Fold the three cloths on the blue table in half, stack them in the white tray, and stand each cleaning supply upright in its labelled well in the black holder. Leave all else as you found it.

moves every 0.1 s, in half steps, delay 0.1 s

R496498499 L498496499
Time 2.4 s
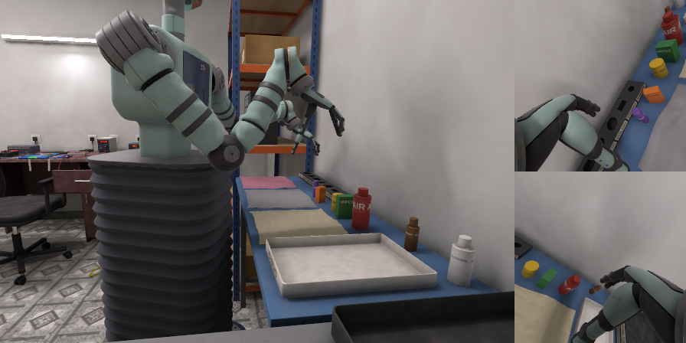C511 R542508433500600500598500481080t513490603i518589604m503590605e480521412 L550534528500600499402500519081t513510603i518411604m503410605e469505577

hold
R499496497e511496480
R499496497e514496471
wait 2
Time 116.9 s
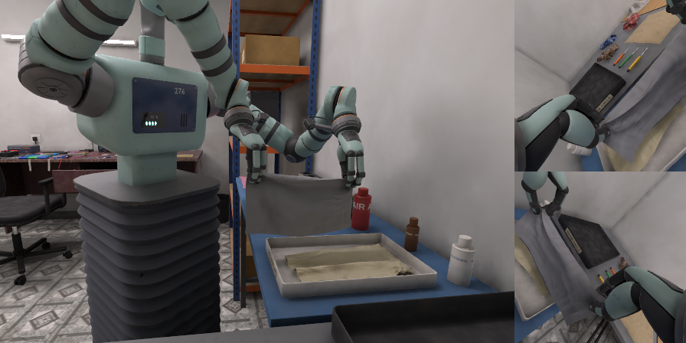C511 R498530386500600499542499409000t512534604i517546605m504546605e455441358 L549533392500600500488500599000t513463602i517451605m504451604e532524477

hold
hold
hold
hold
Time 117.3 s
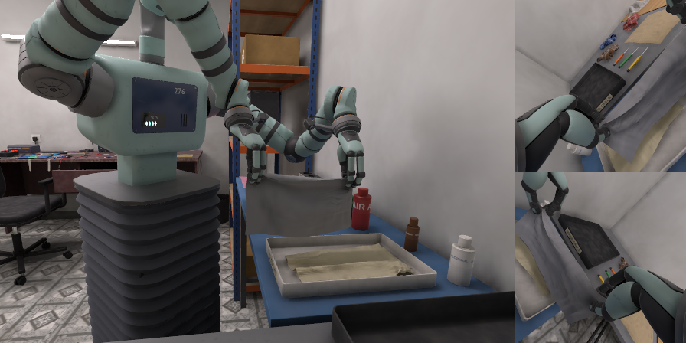C511 R498530386500600499542499409000t512534604i517546605m504546605e455441358 L549533392500600500488500599000t513463602i517451605m504451604e532524477

hold
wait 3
R505498504 L505496504
R515498507500498500500 L515496507
R522498510 L521498511
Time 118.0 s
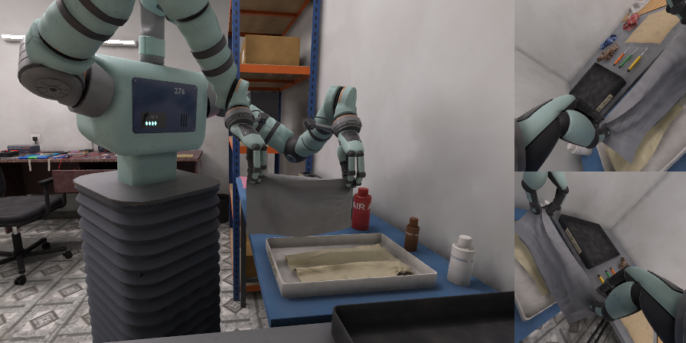C511 R498530386500600499542499409000t512534604i517546605m504546605e456441359 L550533392500600500488500599000t513463602i517451605m504451604e532524478

R528500511500496500500 L527500513
R533502515 L533502515500498500500
R539502517501496498500 L539502517
R540506518501496498500 L540504518
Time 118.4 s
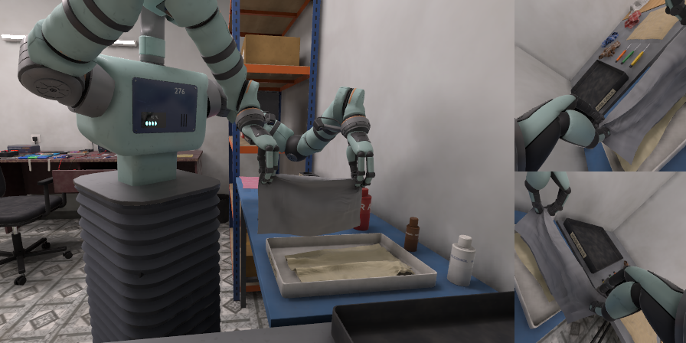C511 R506531389500600499544499410000t512534604i517546605m504546605e459445362 L557534396500600500488500599000t513463602i517451605m504451604e533523480

R539510515 L539508517
R533516513500498500500 L533516515
R526522511 L528522511
R519524506 L521524507
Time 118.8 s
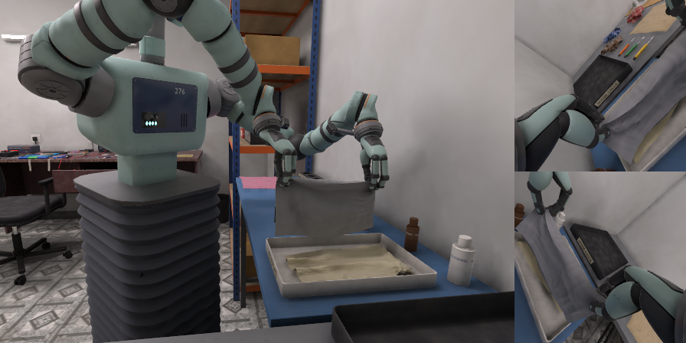C511 R515535393499600499546500411000t512534604i517546605m504546605e464451366 L566538399500600500488500599000t513463602i517451605m504451604e533523481

R513522504501500498500 L513522504
R509518503 L507518504e492512493
R506516502 L506514502
R501518498 L503518499
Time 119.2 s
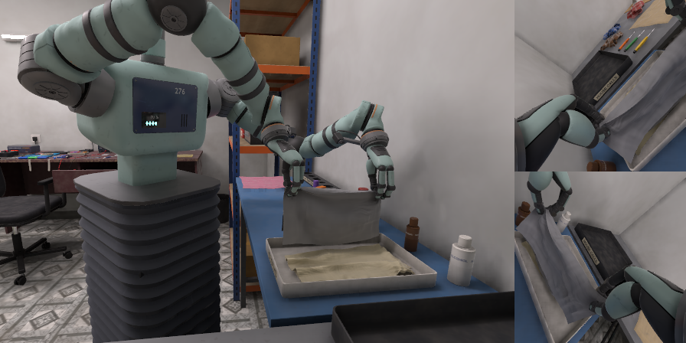C511 R518539393500600500546500411000t512534604i517546605m504546605e465455367 L570543400500600500487500599000t513463602i517451605m504451604e532525481

R498522493 L498522493
R498524493 L499522491
R498522493 L498520493
R499518491 L496520492
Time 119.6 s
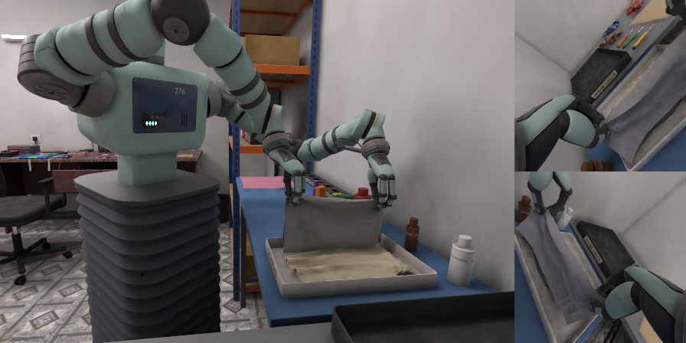C511 R519545392500600500546500411000t512534604i517546605m504546605e467460367 L570549399500600500487500599000t513463602i517451605m504451604e530527479

R497516491 L497518491
R497518489 L499516489
R500518487 L499514489
R500516487 L498514487
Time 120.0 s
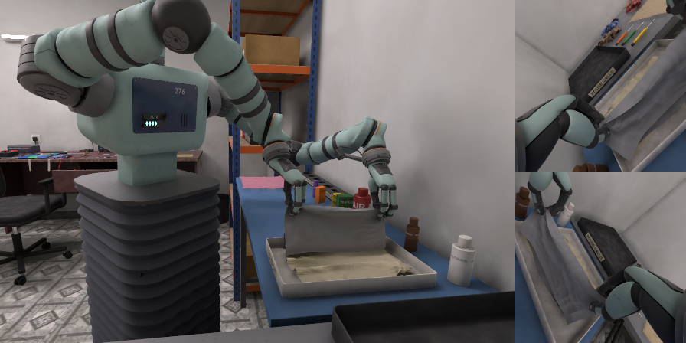C511 R519549390500600500546500411000t512534604i517546605m504546605e467463366 L571553397500600500487500599000t513463602i517451605m504451604e529528478

R498516487 L498514487
R499518483 L501514485
R499520478 L499516483
R500520475 L500518481
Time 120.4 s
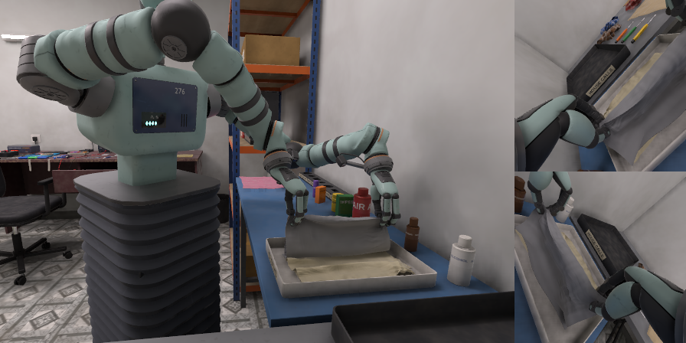C511 R520554387500600500546500411000t512534604i517546605m504546605e467466365 L571557394500600500487500599000t513463602i517451605m504451604e528529475

R501522473 L501518477
R501524471 L500518475
R502524469 L501518473
R502522469 L501516473m500502500
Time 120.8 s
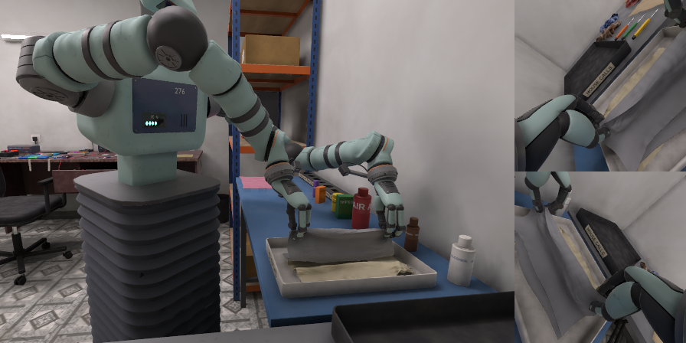C511 R520560381500600500546500411000t512534604i517546605m504546605e466471361 L572562389500600500488500599000t513463602i517451605m504451604e527529470

R501520471 L501514477
R501518473 L501514479
R500518475 L500512481
R501516479 L499508483
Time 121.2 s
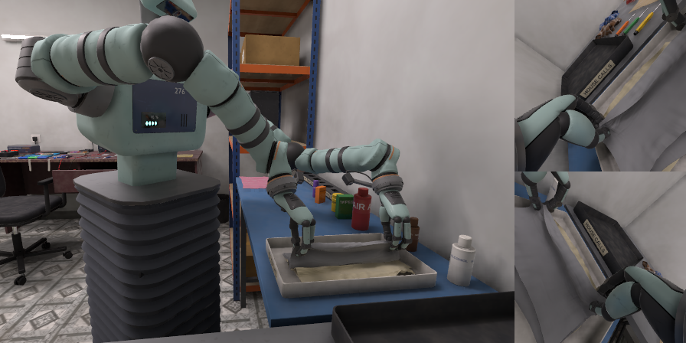C511 R521565375500600500546500411000t512534604i517546605m504546605e465475358 L572566383500600500488500599000t513463602i517451605m504451604e527528464

R499512483 L499506485
R499510485 L497504489
R498508487 L498504493
R499502491
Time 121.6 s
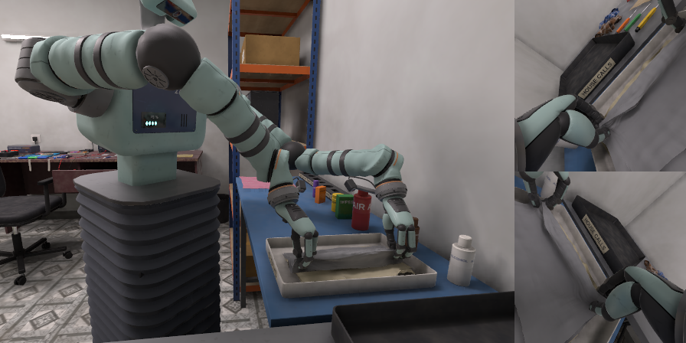C511 R522569371500600500546500411000t512534604i517546605m504546605e464478356 L573569380500600500488500599000t513463602i517451605m503451604e526527461

L498498499
hold
hold
L497494497
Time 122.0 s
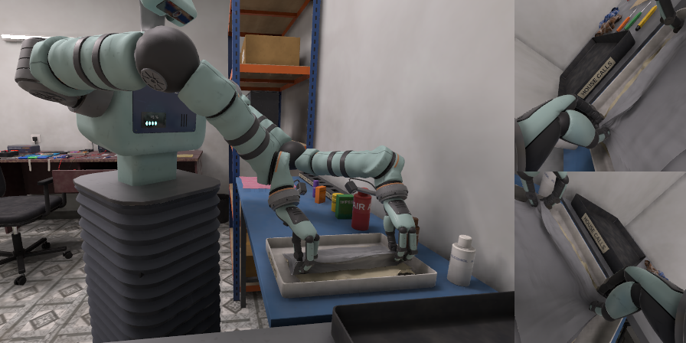C511 R522569369500600500546500411000t512534604i517546605m504546605e464479356 L573570380500600500487500599000t513463602i517451605m503451604e526527460

R497496497t501507498i500494498m500498499 L497494495t500497499i500505499m500500499
R497496495t501498500i500501499m500503500 L497494495t500505501i501500500m500498501
R497494495t500495501i500503500 L497492495t499510502i501497501m500497501
R497492495t500489501i500510500m500509500 L498492493t499514502i500493501m500493501
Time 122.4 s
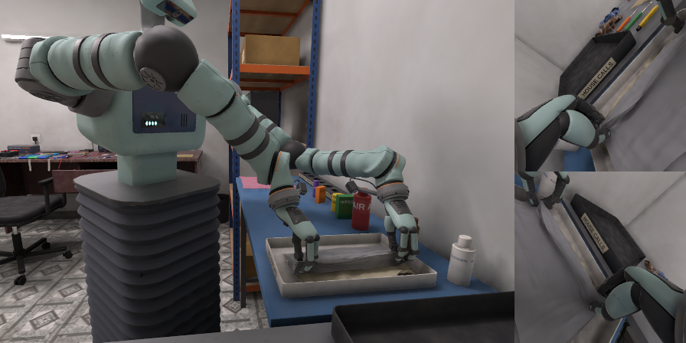C511 R522569369500600500546500411001t513533604i517547605m504548605e464479355 L573569379500600500487500599002t513465603i518451605m503450605e526527459

R497492495t500494501i500505501m500503501 L498492493t500508501i500496500m500498500
R497492495t500492500i500507500m500507500 L498492493t500509500i500493500m500494500
R498490493t500498500i500502500m500502500 L498490493t500502500i500499500m500499500
R499488491t500494500i500506500m500506500 L497486489t500505500i500495500m500495500
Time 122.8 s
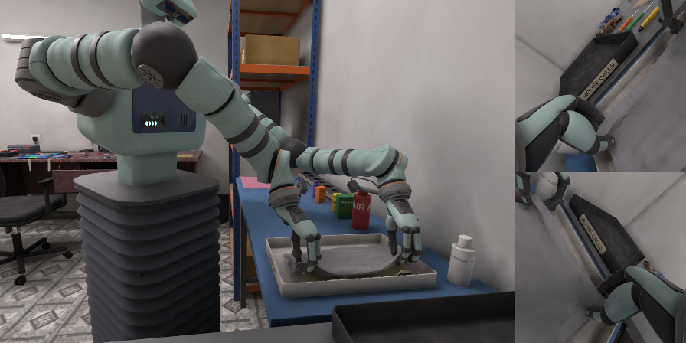C511 R522568367500600500546500411018t512524604i517555605m504555605e463477354 L573568377500600500488500599021t513477604i518444605m503444605e527525457

R499484489t500498500i500502500m500502500 L498484487t500502500i500498500m500498500
R499480489t500496500i500504500m500504500 L498482487t500503500i500497500m500497500
R499476491i500501500m500501500 L497478489t500502500i500498500
R496472494t500497500i500503500m500503500 L496472494t500503500i500498500m500498500
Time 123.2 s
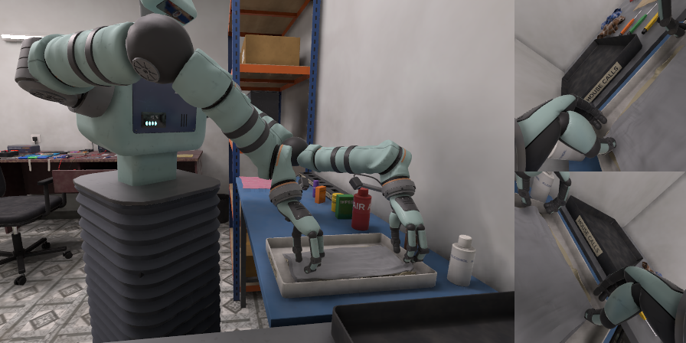C511 R522565365500600500546500411025t512521604i517558605m504558605e463476353 L573565374500600500488500599025t512479604i518442605m503441605e527523455

R494468500 L494466500i500498500m500498500
R491462503t500497500i500503500m500503500 L490460505t500503500i500498500m500498500
R489458503 L487460506m500498500
R491472503m500501500 L490474505
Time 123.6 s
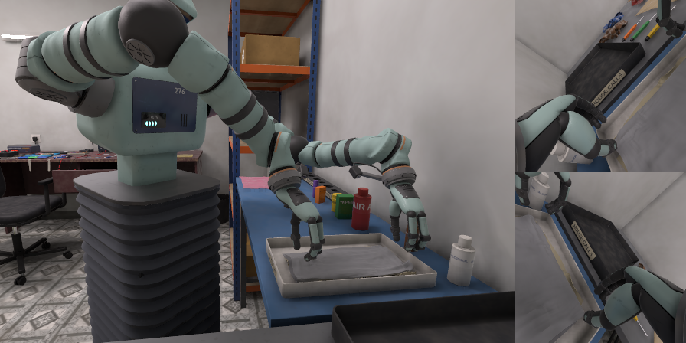C511 R521558365500600500546500411030t512518604i517561605m504561605e461470351 L572558374500600500487500599030t512482604i518439605m503439605e528522455

hold
hold
L498496499
Rt501499500i500501500m500501500 Li500499500m500499500
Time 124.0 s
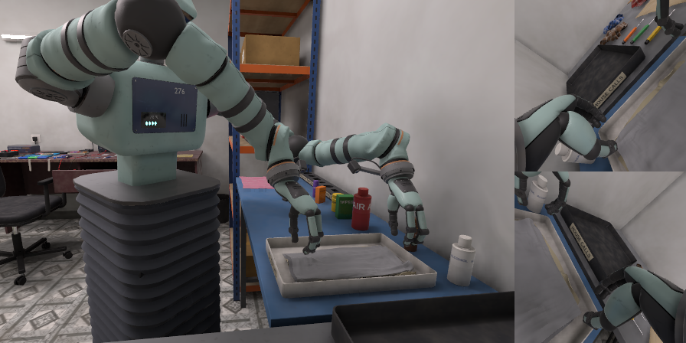C511 R521556365500600500546500411032t512517604i518562605m504562605e461468351 L572557374500600500487500599032t512483604i518439605m503438605e528522456

R495492503 L492490506501498498500
R492488506t500498500i500502500m500502500 L488486511501496498500t500502500i500498500m500498500
R489484509t500498500 L484484516501494498500i500498500
R488480511500502500500t500497500i500502500m500502500 L480482521501492498500t500503500i500497500m500498500
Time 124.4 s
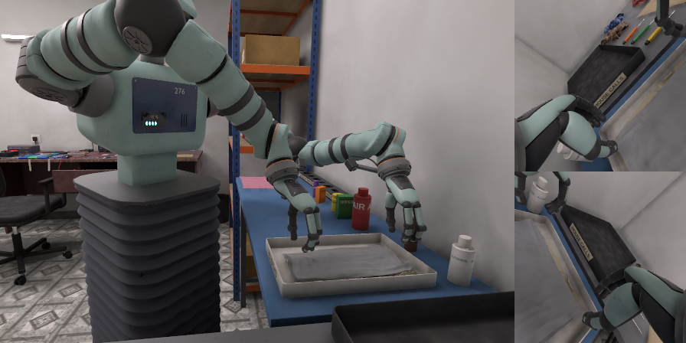C511 R520554367500600500546500411035t513516604i518564605m504563605e461466351 L570555376501600500485500599035t512484604i518437605m503436605e528524460

R487476513t500497500i500503500m500503500 L477476526501490496500t500503500i500497500m500497500
R484472516i500502500 L475472532502488494500m500498500
R482468517500502500500t500496500i500504500m500504500 L470468534502488494500t501505500i500496500m500496500e494518530
R479466518t500498500i500502500m500502500 L466464537502486494500t501503500i500498500m500498500
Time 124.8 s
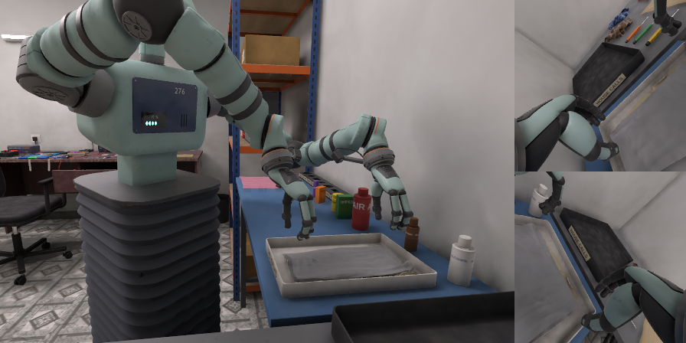C511 R517549369500600500545500411040t513513604i518566605m503566605e460462351 L566550382505600501477500597040t512487604i518434605m503434605e528527465

R478466520500502500500t500494500i500506500m500505500 L466462537501486496500t500506500i500494500m500494500
R480466521498502499500t500498500i500502500m500502500 L466464537501486496500t500502500i500498500m500498500
R483468520498502499500t500494500i500506500m500506500 L469468536502486494500t500506500i500494500m500494500
R484470518500502500500t500498500i500502500m500502500 L471470530502488494500t500502500i500498500m500498500
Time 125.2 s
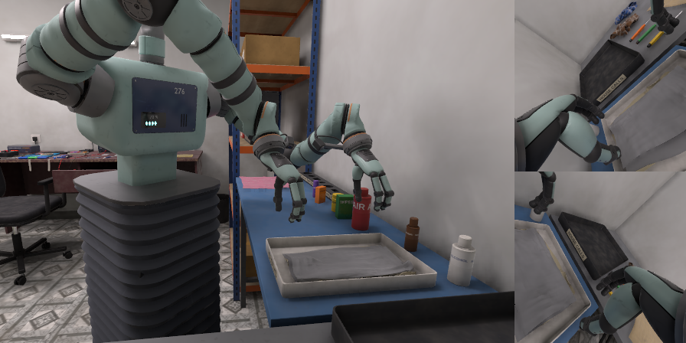C511 R514542374501600499544499410048t512509604i518570605m503570605e459456353 L559543391509600502467501594049t513491604i518430605m503430605e527530473

R485476512t500494500i500505500m500505500 L477474526501490496500t500505500i500495500m500495500
R487480508500502500500t500497500i500502500m500502500 L480478521501492498500t500502500i500498500m500498500
R489484507t500496500i500504500m500504500 L484484516501494498500t500504500i500496500m500496500
R492488506i500502500 L488486511503496499500
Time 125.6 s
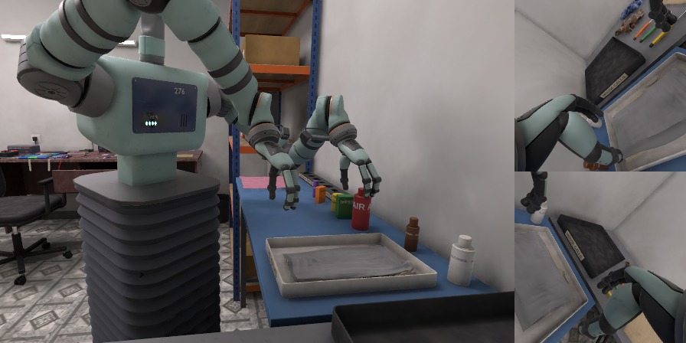C511 R511538377501600499542499409058t512504605i518575606m503574605e458451355 L555538396511599503460502592057t513495604i518425606m503425605e527531478

R494492504 L492490506
L496494501500498500500
hold
hold
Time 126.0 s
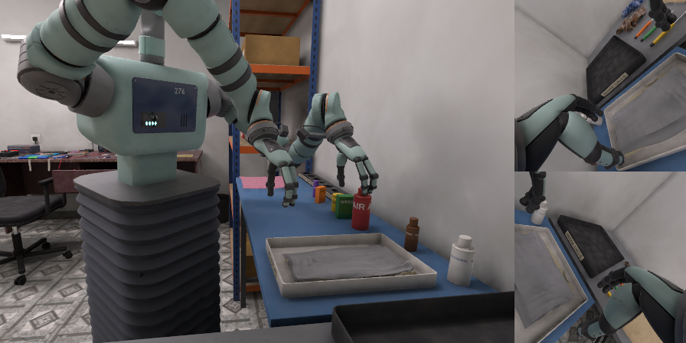C511 R510537377501600499542499409061t512502605i518576606m503576605e458450356 L554537398512599504458502591062t512498604i518423606m503423605e528531479

hold
L497496501 B500501504
B500502511
B500502519
B499503527
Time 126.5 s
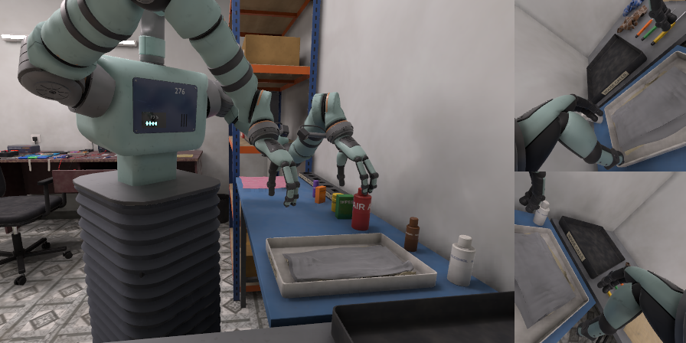C511 R512537380501600499544499410061t512502605i518576606m503577605e461450358 L556537401512599504456501590062t512498604i518423606m503423605e527531483

B499505534
B499506541
B499507548
B499507555
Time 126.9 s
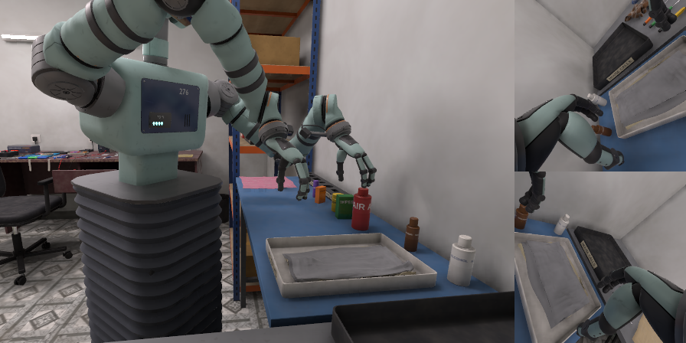C511 R519537390501600499552499415061t512502605i518576606m503577605e470450363 L560537416511599505448501585062t512498604i518423606m503423605e524531494

B499508560
B499509565
B499510570
B499510573
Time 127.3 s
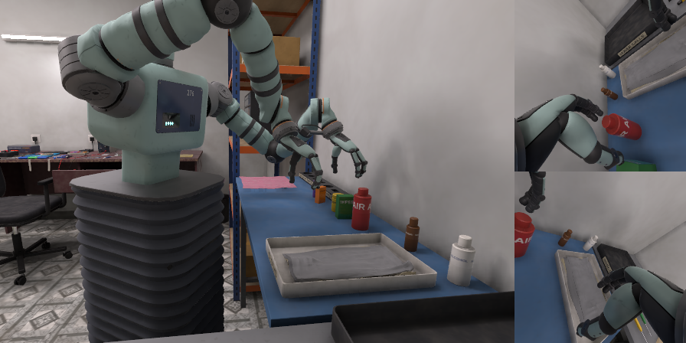C511 R529537413501600499567499426061t512502605i518576606m503577605e486450377 L565537445510599507433501574062t512498604i518423606m503423605e515531515

B498510576
B498511579
B498511581
B498511581
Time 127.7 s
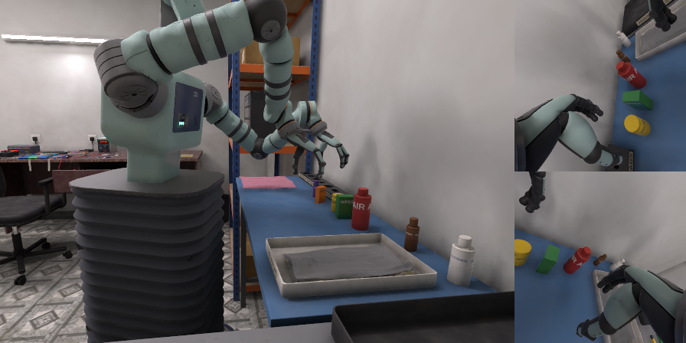C511 R536537443501600499583499444061t512502605i518576606m503577605e502449398 L563537483508599509417501556062t512498604i518423606m503423605e499531540

B498511582
B498511580
B498511579
B498511576
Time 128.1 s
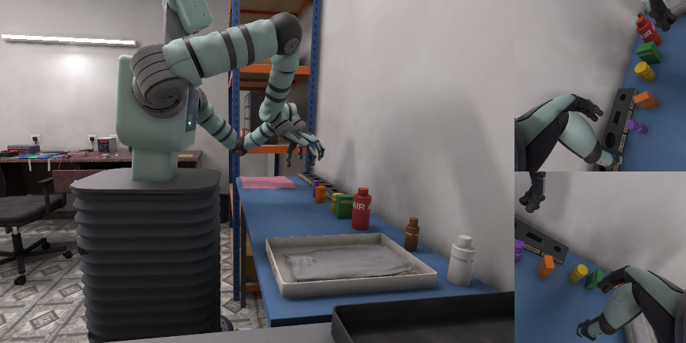C511 R534537481501600500595499469061t512502605i518576606m503577605e515450432 L549537527505599511405501531062t512498604i518423606m503423605e468531565

B499510574
B499509570
B499509566
B499508560
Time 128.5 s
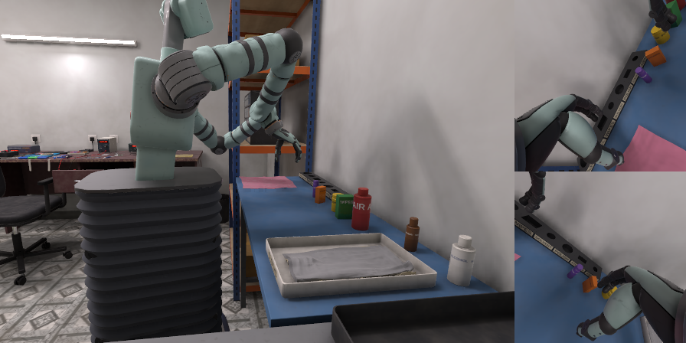C511 R526537510501600500600499491061t512502605i518576606m503577605e518450456 L530537558503599512400502509062t512498604i518423606m503423605e443531576

B499507555
B499507549
B499506543
B499505535
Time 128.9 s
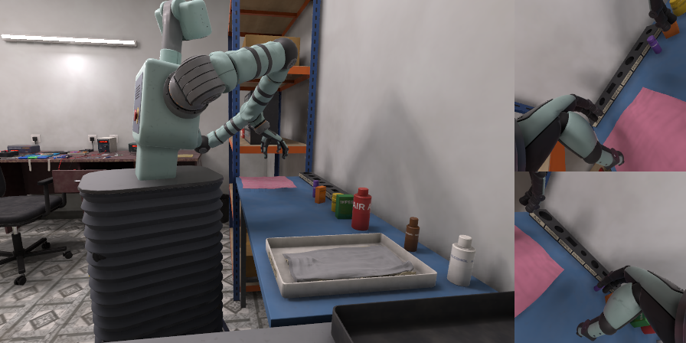C511 R516537527501600500600499506061t512502605i518576606m503577605e517450471 L514537575501599512400502494062t512498604i518423606m503423605e428531580

B499504528
B500503520
B500502513
hold
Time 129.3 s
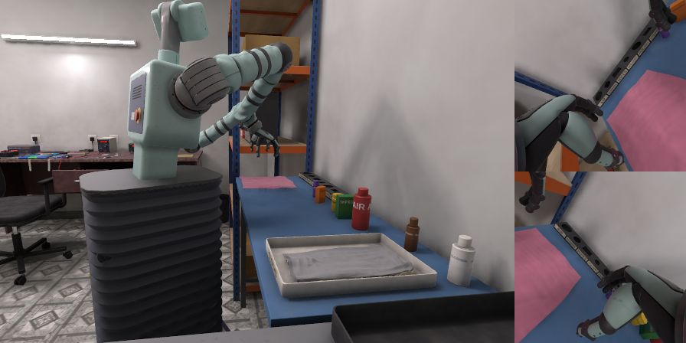C511 R509537537501600500599499515061t512502605i518576606m503577605e516450481 L502537585500599512401502485062t512498604i518423606m503423605e417531582

hold
hold
R502504501 L502504501 B500500500
R503512503 L505512504
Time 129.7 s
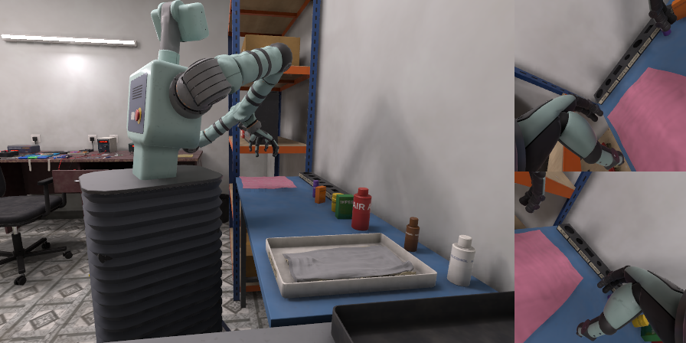C511 R509537538501600500599499516061t512502605i518576606m503577605e515450482 L501537586500599512401502484062t512498604i518423606m503423605e415531582

R504518506 L507518504
R508522507500502500500 L508522507500502500500
R509528510 L512526508
R509534511 L513532511501502498500
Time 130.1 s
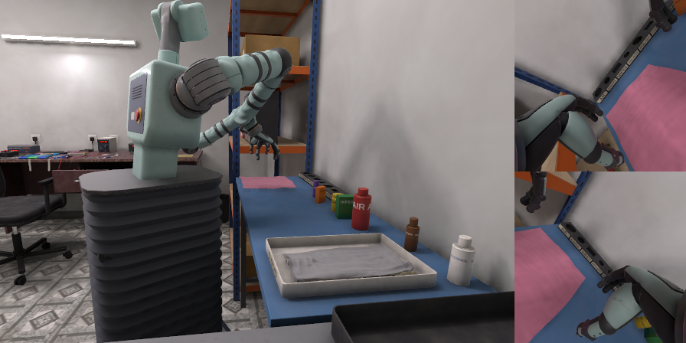C511 R510542540501600500599499515061t512502605i518576606m503577605e516455484 L503542588500599512401501485062t512498604i518423606m503423605e415532581

R511540512502502501500 L513540511
R511544512 L515544513
R511548512500502500500 L515546513
R510550514 L515548513503502499500
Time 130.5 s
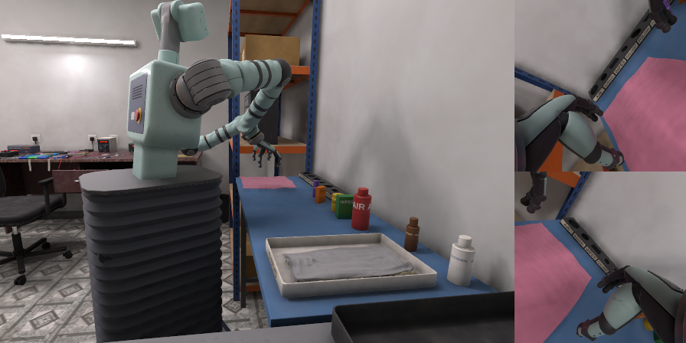C511 R513552544501600500599499514061t512502605i518576606m503577605e515464488 L507552591500599512401502486062t512498604i518423606m503423605e415535579

R511550512 L513550511
R509548510 L511550510
R508546509 L508546509
R506542506 L506540506
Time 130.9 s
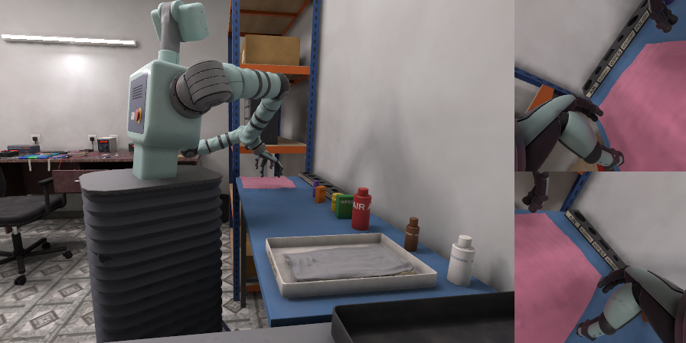C511 R515563546501600499599499513061t512502605i518576606m503577605e515473489 L510563594501599513401502487062t512498604i518423606m503423605e416536577

R505534504 L505534504
R503528503 L503528503
R502522501 L502522501
R501516498 L499516497
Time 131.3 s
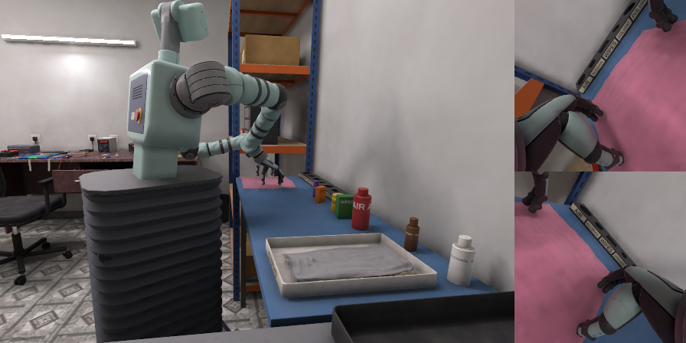C511 R516572548501600499599499513061t512502605i518576606m503577605e513482491 L511572596501599513401502487062t512498604i518423606m503423605e416538575

R499512497 L499510497
R499508497 L499508497
R499504496
hold
